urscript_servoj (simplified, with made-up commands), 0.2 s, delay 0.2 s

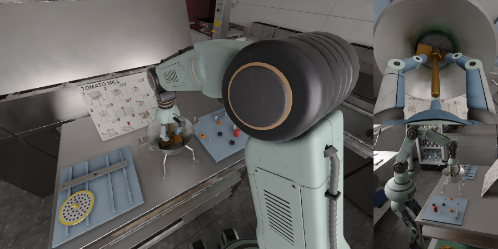R joints -17 17 92 -3 64 -66, 460 137 169, -3 -1 -100, 11 99 -1, 42, tips 0 -29 146, 26 15 147, -25 14 147. Torso joints 243. Base. Camera 52 186 632, 67 -20 -71, -29 -96 0
servoj([-0.2921, 0.2906, 1.6083, -0.0515, 1.1205, -1.1526])
rq_move(179)
set_thumb([0.000, -0.029, 0.146])
set_index([0.026, 0.015, 0.147])
set_middle([-0.025, 0.014, 0.147])
set_torso([0.243])
set_base([0.000, 0.000, 0.0000])

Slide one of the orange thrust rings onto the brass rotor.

servoj([-0.2939, 0.2728, 1.5784, -0.0507, 1.1681, -1.1534])
